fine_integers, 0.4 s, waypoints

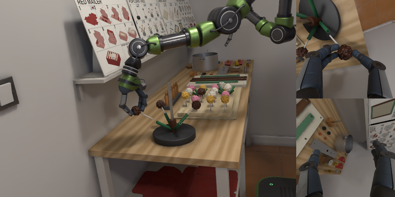R 458 -505 309, 68 -52 -52, 41 -31 86, 126, tips 0 -75 146, 12 74 147, -12 74 147. L 655 573 157, 0 -16 -99, 48 87 -14, 31, tips 0 24 144, 12 -24 146, -12 -24 146. Base. Camera 191 1496 507, 38 -88 -29, -92 -36 -12
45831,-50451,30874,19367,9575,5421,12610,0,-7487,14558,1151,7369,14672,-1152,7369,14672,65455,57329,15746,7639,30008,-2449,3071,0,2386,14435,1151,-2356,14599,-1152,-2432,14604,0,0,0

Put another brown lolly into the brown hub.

45761,-50518,30870,19369,9570,5419,12610,0,-7483,14560,1152,7360,14675,-1152,7360,14675,64669,57179,14536,7599,30096,-2593,1577,0,1433,14150,1151,-1584,14400,-1151,-1653,14408,-5,2,-1
